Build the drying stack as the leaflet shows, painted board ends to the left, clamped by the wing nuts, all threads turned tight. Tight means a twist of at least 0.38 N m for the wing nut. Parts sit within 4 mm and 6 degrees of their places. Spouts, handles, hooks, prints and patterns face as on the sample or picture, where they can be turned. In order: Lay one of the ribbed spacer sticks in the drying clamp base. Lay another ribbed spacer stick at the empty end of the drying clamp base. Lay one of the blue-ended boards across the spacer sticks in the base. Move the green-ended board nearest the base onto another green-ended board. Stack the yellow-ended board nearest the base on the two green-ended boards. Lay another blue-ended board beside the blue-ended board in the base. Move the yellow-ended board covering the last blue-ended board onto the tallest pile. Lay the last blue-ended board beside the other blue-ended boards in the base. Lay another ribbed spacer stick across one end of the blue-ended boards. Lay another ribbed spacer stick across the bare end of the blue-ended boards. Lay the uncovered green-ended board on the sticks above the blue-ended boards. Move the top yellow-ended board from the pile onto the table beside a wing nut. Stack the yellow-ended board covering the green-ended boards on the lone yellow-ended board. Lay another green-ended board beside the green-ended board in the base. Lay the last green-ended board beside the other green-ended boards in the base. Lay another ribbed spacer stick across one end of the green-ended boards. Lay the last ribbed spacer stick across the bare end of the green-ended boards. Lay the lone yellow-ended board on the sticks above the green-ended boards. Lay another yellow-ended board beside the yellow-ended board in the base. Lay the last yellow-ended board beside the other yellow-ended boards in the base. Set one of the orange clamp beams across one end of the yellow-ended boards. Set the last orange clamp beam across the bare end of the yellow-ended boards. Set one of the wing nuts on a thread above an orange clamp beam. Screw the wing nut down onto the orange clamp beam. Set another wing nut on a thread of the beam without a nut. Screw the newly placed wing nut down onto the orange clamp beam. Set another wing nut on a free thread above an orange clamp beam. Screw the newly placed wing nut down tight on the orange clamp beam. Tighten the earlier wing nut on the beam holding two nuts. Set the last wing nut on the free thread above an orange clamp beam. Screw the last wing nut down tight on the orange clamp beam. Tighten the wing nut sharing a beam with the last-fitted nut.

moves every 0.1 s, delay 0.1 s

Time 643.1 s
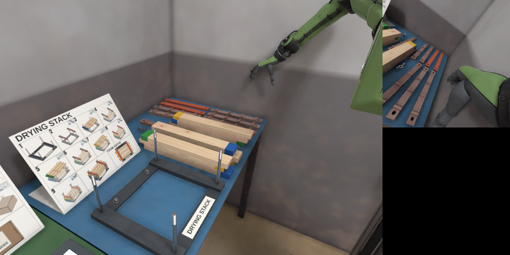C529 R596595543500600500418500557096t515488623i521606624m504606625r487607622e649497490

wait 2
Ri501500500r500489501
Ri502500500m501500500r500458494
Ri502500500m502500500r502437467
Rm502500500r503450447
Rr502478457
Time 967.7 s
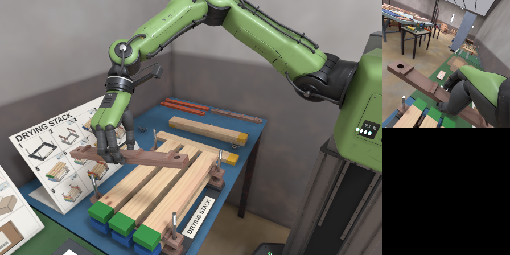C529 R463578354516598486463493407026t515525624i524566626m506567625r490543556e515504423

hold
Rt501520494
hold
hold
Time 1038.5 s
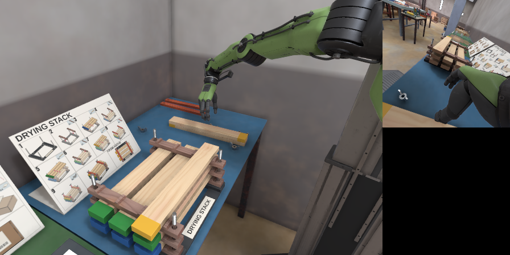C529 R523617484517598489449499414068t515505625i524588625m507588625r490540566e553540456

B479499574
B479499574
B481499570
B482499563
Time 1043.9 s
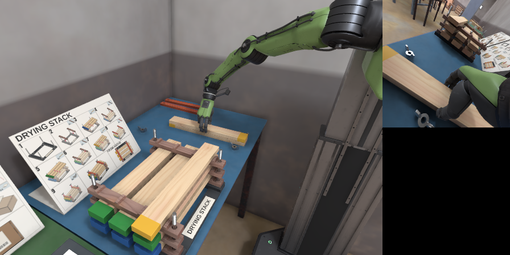C529 R523643502505599510457511410052t515512625i524579625m506579625r490540561e563544481

hold
R500498500
R500492500t501529494r500501498e500493500
R500484500e500485500
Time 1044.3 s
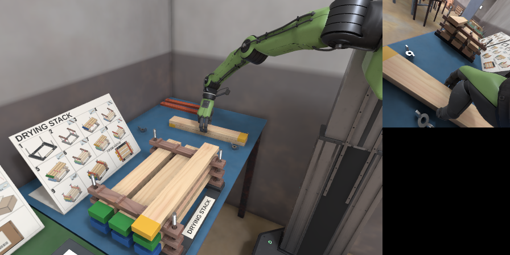C529 R523642502505599509458511410052t515512625i524579625m506579625r490541558e563544481

R501477499e500479500
R501471499r500501499e499476500
R501471499e498475500
R501474499e499477500
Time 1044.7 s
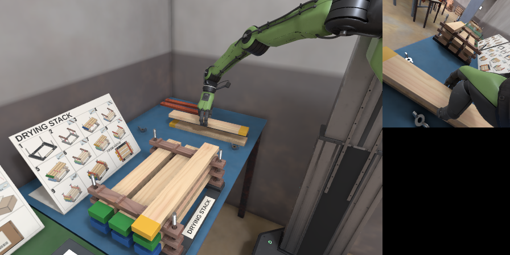C529 R523632502506599509458510410052t515512624i524579625m506579625r490542556e562536481

R501476499e500478500
R501476499e500478500
R501476499e500478500
R501478499e500479500
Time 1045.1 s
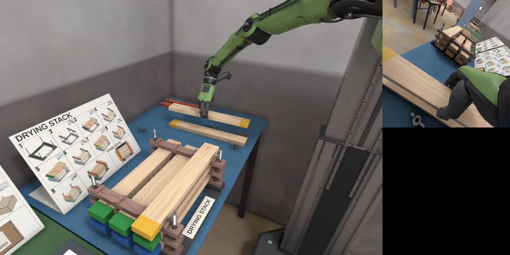C529 R523622502506599509458510410052t515512624i524579625m506579625r490542556e562526481

R501483499e502481500
R501491499
hold
hold
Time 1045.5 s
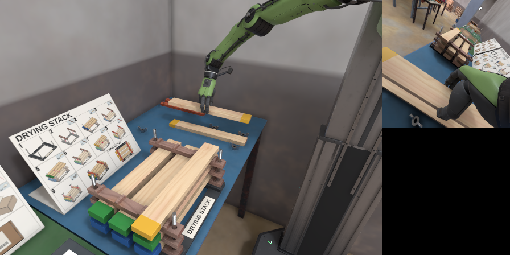C529 R523617502505599509458511410052t515512624i524579625m506579625r490542556e563518481

hold
hold
hold
B500500493
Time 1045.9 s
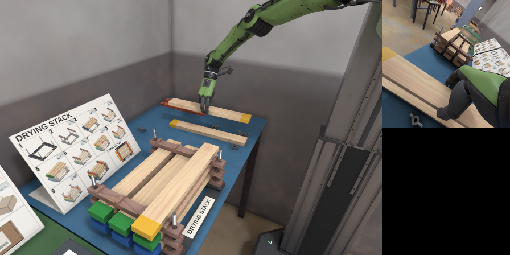C529 R523617502505599509458511410052t515512624i524579625m506579625r490542556e563518481

B501500478
B503500459
R501499502 B504500445
B504500440
